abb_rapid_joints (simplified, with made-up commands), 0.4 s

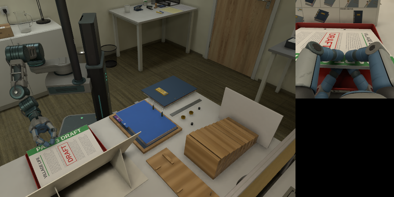R joints -11 -85 61 81 -27 -24 112, 11 673 810, -50 77 -39, 74 15 -65, 11, tips 0 -16 150, 14 0 150, 0 14 151, -14 0 151. Torso joints 504. Base. Camera -386 1422 1597, -8 -80 -59, -99 11 -1
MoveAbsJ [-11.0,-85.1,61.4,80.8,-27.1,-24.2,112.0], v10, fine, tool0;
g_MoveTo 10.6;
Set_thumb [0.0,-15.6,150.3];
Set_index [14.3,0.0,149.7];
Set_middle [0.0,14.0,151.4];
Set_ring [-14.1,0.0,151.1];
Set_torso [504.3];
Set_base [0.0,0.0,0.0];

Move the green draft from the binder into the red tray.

MoveAbsJ [-13.2,-84.3,57.0,82.2,-22.6,-16.0,115.7], v50, fine, tool0;
g_MoveTo 0.0;
Set_thumb [1.0,-10.5,147.2];
Set_index [-19.5,3.0,115.6];
Set_middle [6.0,-10.9,133.5];
Set_ring [5.8,5.0,137.1];
